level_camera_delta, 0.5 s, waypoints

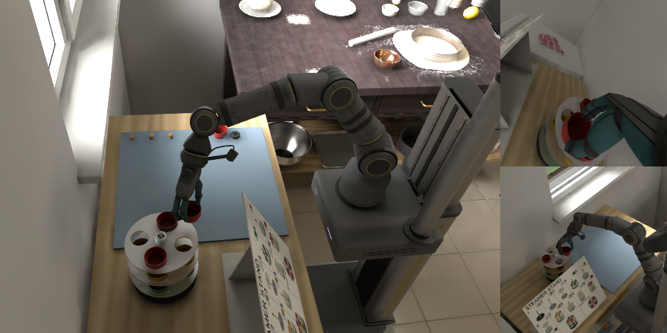R -76 861 678, 9 100 -4, -48 1 -88, 45, tips 13 11 104, 18 69 105, 3 69 105. Base. Camera 1095, 5 72 69, 100 -8 0

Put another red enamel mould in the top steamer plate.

R483518444500500500485t500514498i499491499m500494499 B500500500
